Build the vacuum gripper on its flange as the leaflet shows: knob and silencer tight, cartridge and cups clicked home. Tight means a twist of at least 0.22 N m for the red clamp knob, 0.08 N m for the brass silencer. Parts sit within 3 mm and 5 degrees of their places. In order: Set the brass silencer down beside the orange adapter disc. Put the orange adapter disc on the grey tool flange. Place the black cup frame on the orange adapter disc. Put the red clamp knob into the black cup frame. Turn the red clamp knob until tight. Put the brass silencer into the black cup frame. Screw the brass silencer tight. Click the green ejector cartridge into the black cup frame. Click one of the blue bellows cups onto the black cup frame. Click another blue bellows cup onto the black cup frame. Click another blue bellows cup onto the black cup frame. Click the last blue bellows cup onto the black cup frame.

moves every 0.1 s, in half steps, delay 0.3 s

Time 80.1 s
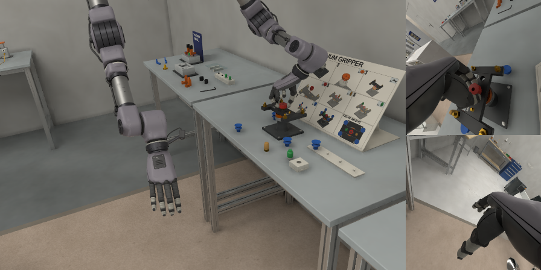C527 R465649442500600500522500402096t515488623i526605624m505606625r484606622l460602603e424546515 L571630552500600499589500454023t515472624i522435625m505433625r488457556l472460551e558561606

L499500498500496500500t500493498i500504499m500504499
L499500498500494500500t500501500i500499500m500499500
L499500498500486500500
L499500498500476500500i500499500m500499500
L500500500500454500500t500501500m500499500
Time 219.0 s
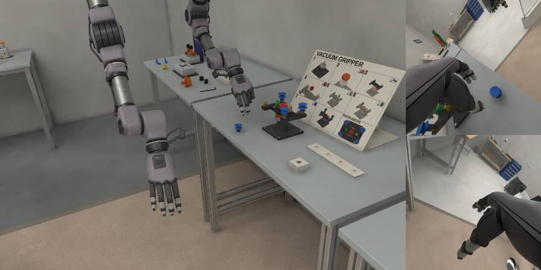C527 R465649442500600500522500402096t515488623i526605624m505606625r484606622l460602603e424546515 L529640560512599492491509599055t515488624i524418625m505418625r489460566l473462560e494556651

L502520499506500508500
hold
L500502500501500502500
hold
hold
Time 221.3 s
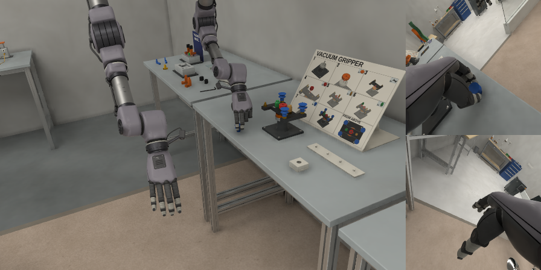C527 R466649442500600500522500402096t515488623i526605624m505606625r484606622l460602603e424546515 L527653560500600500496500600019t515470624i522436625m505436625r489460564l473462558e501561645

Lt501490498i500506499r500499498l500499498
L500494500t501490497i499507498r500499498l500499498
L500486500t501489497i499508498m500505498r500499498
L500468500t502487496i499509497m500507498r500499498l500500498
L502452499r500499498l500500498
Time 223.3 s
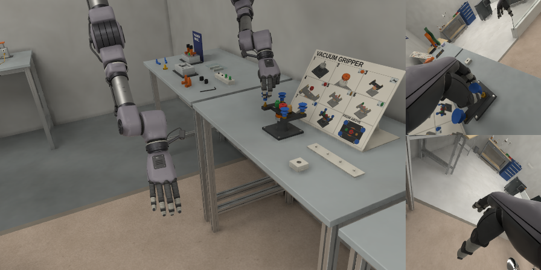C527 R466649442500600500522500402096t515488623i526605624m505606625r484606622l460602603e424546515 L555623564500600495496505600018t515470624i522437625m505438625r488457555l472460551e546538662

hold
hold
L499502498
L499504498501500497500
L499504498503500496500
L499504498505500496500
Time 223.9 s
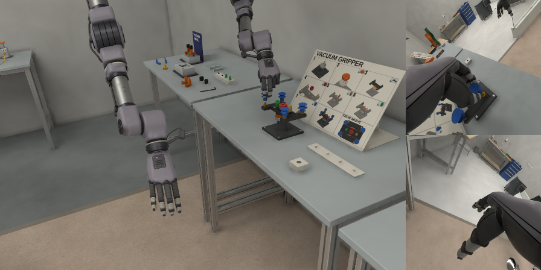C527 R466649442500600500522500402096t515488623i526605624m505606625r484606622l460602603e424546515 L555623564500600495496505600018t515470624i522437625m505438625r488457555l472460551e545538662

L499504498
L500506500t501490498
L500508500
L500508500
L500506500i500506498
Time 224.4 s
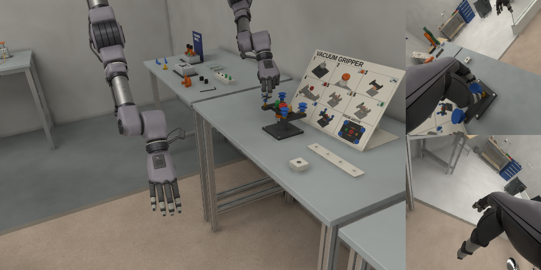C527 R466649442500600500522500402096t515488623i526605624m505606625r484606622l460602603e424546515 L555624564503600497496503600018t515470624i522437625m505438625r488457555l472460551e543541661

L500506500
L500508500t501491498m500503499
L499506498
L500506500
L500508500
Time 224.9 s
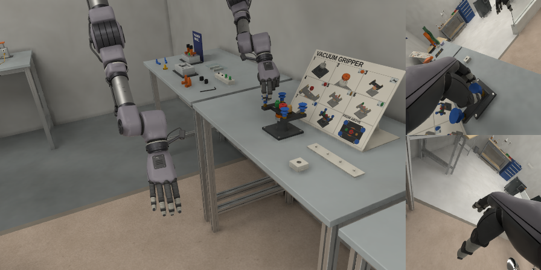C527 R466649442500600500522500402096t515488623i526605624m505606625r484606622l460602603e424546515 L555626564503600497496503600018t515470624i522437625m505438625r488457555l472460551e541542661

L500508500
L500506500
L500508500t501488497
L500510500t501487496i500507498m500504498
L500500500t501484495i499508498m500505498
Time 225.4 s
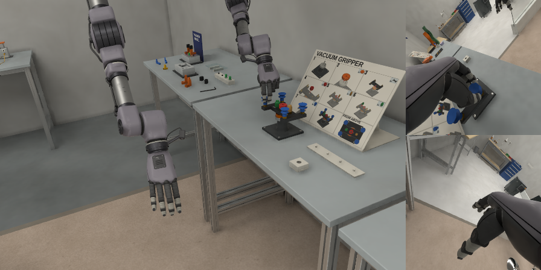C527 R466649442500600500522500402096t515488623i526605624m505606625r484606622l460602603e424546515 L555627564503600497496503600018t515471624i522438625m505438625r488457555l472460551e540543660

hold
hold
hold
hold
hold
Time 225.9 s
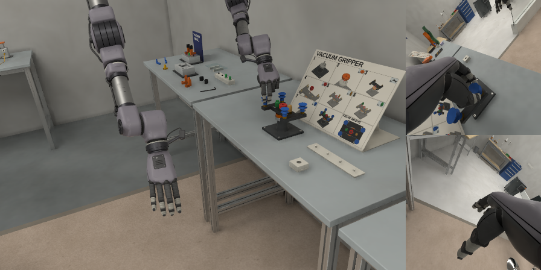C527 R466649442500600500522500402096t515488623i526605624m505606625r484606622l460602603e424546515 L555627564503600497496503600017t515470624i522438625m505438625r488457555l472460551e540543660

L502500499502502499500t502486496m500505498
L502500499502504499500t501494498i500503499m500502499
Lt500501500i500499500m500499500
L500500500500502500500
Lt499500500i500499500m500499500
Lt499500500i500499500m500499500
Lt500502500i500498500m500498500
Lt500506500i501493500m500492500r500501502l500501501
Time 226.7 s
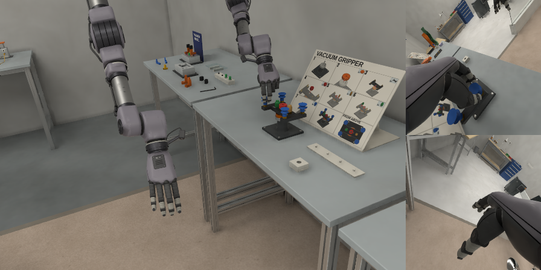C527 R466649442500600500522500402096t515488623i526605624m505606625r484606622l460602603e424546515 L555627564503600497498503600021t515472624i522436625m505437625r488457555l472460551e541543660

Lt500510500i501488500m500490500r500501505l500501504
Lt500511500i501488500m500488500r500502508l501502505
L500494500t500511500i501489500m500489500r500502506l501502506
L499486498t500511500i501491500m500489500r500501505l500501504
L499470498t500509500i501491500m500490500l500500503
L496456497498500501500r500500502
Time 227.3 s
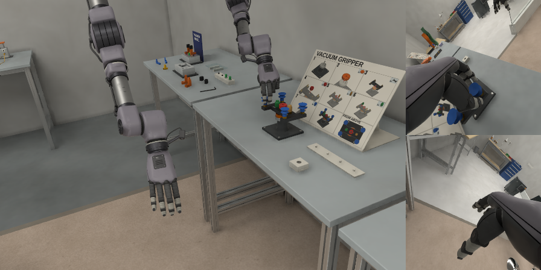C527 R466649442500600500522500402096t515488623i526605624m505606625r484606622l460602603e424546515 L555627564503600497498503600047t515484624i523422625m505423625r489460563l473462556e541543660

L490438489492500502500
L478430477486500502500r500500501
L461428463476500505500
L451436452468498506500
L448452451467498509500
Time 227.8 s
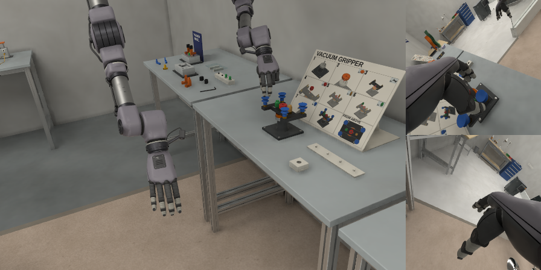C527 R466649442500600500522500402096t515488623i526605624m505606625r484606622l460602603e424546515 L553614561502600492498508600065t515493624i524413625m505413625r489460566l473462559e548535663

L454466453470498507500
L466480465478500504500
L478492477486500502500
L491498491493500503500
hold
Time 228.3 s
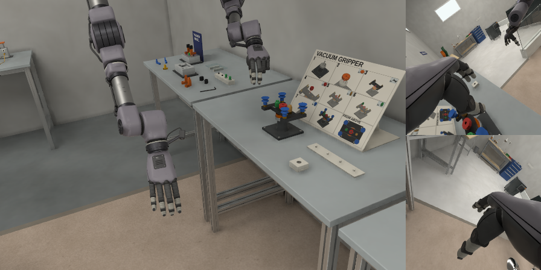C527 R465649442500600500522500402096t515488623i526605624m505606625r484606622l460602603e424546515 L541603549497594467495533594066t515494624i524413625m505413625r489460566l473462559e531543665

L500500500
hold
hold
hold
hold
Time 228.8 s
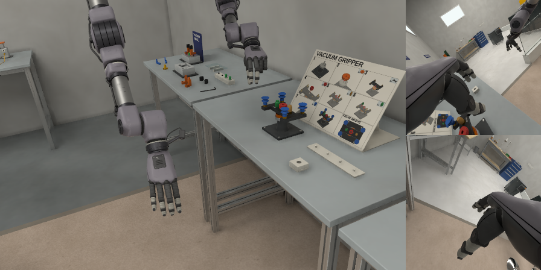C527 R466649442500600500522500402096t515488623i526605624m505606625r484606622l460602603e424546515 L540602548496593464495535593066t515494624i524413625m505413625r489460566l473462559e529544664

hold
hold
hold
hold
hold
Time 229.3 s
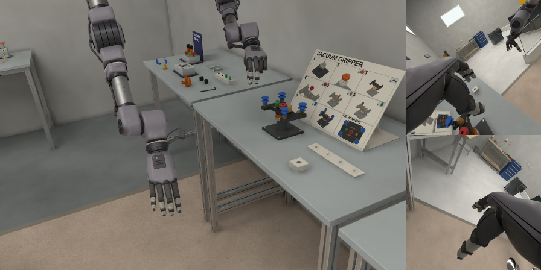C527 R466649442500600500522500402096t515488623i526605624m505606625r484606622l460602603e424546515 L540602548496593464495535593066t515494624i524413625m505413625r489460566l473462559e529544664

hold
hold
hold
hold
hold
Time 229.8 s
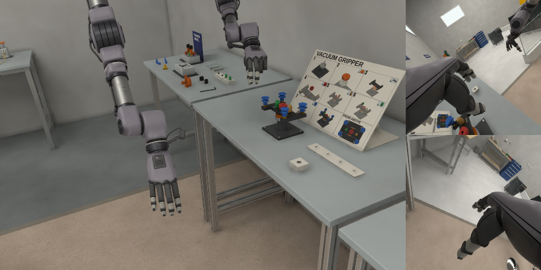C527 R466649442500600500522500402096t515488623i526605624m505606625r484606622l460602603e424546515 L540602548496593464495535593066t515494624i524413625m505413625r489460566l473462559e529544664

done
